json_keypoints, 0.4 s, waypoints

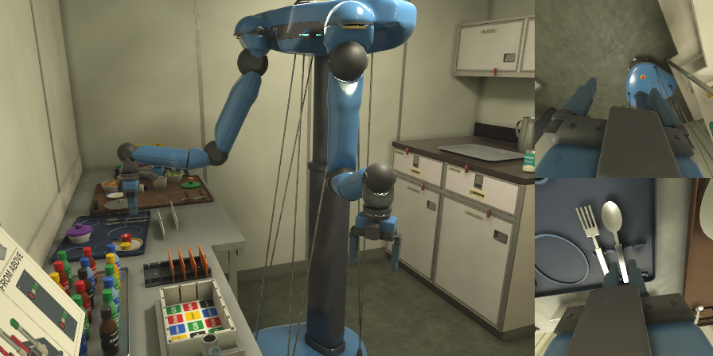R 491 -444 923, 0 0 -100, -49 -87 0, 20. L 247 453 960, 0 0 -100, 34 -94 0, 94. Base. Camera 1083 988 1445, -64 -72 -26, -75 67 -1
{"right": {"points": [490.7, -444.4, 1042.9, 500.9, -426.9, 922.9, 481.0, -461.8, 922.8]}, "left": {"points": [247.0, 453.1, 1080.1, 266.3, 399.4, 960.1, 227.3, 506.5, 960.0]}, "base": [0.0, 0.0, 0.000]}

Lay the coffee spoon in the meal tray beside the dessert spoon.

{"right": {"points": [391.1, -459.7, 1071.2, 400.7, -442.4, 951.2, 382.5, -478.2, 951.3]}, "left": {"points": [246.4, 453.0, 1080.3, 265.8, 399.3, 960.3, 226.8, 506.4, 960.2]}, "base": [0.0, -0.2, 0.000]}
